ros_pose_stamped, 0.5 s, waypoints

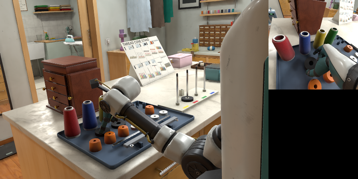R 621 -313 33, 38 27 -89, 58 -81 1, 45, tips 15 6 125, 15 88 126, 6 43 74, -10 40 66, -22 39 59. Base. Camera 33 276 416, 56 -77 -29, -82 -57 -7
pose: {position: {x: 0.6208, y: -0.3129, z: 0.0335}, orientation: {x: -0.924, y: -0.297, z: -0.229, w: 0.070}}
gripper: {position: 0.0446}
thumb: {thumb_x: 0.0153, thumb_y: 0.0059, thumb_z: 0.1246}
index: {index_x: 0.0148, index_y: 0.0877, index_z: 0.1255}
middle: {middle_x: 0.0063, middle_y: 0.0434, middle_z: 0.0741}
ring: {ring_x: -0.0099, ring_y: 0.0400, ring_z: 0.0661}
little: {little_x: -0.0216, little_y: 0.0386, little_z: 0.0590}
base: {forward: 0.0000, left: 0.0000, turn_left: 0.000}

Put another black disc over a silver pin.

pose: {position: {x: 0.6207, y: -0.3123, z: 0.0178}, orientation: {x: -0.924, y: -0.297, z: -0.230, w: 0.071}}
gripper: {position: 0.0391}
thumb: {thumb_x: 0.0144, thumb_y: 0.0100, thumb_z: 0.1246}
index: {index_x: 0.0148, index_y: 0.0837, index_z: 0.1255}
middle: {middle_x: 0.0063, middle_y: 0.0434, middle_z: 0.0742}
ring: {ring_x: -0.0099, ring_y: 0.0400, ring_z: 0.0659}
little: {little_x: -0.0213, little_y: 0.0386, little_z: 0.0590}
base: {forward: -0.0001, left: 0.0000, turn_left: 0.000}
